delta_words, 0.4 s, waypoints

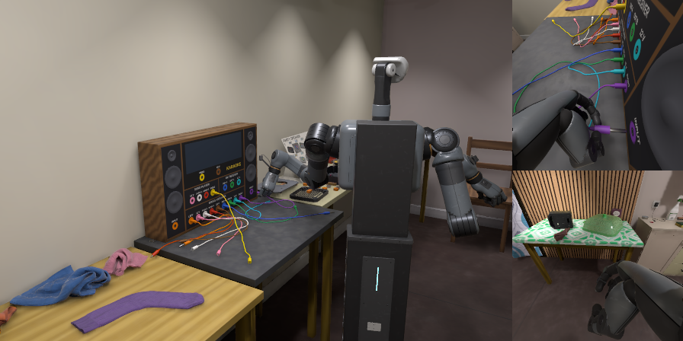R 988 566 1645, 33 84 43, 65 13 -75, 10, tips 17 28 107, 26 65 109, 6 44 75, -13 40 67. L 19 654 2060, -35 83 43, 13 -41 90, 0, tips 15 -34 107, 25 -55 109, 6 -45 64, -14 -42 57. Base. Camera 702, 0 25 97, 100 1 0

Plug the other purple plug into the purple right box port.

R right 0 close 1t501500500i500500500m500501500r500500501 L left 11 away 7 tipright 1 open 1t503488495i499510494m500500500r500500501 B500500500
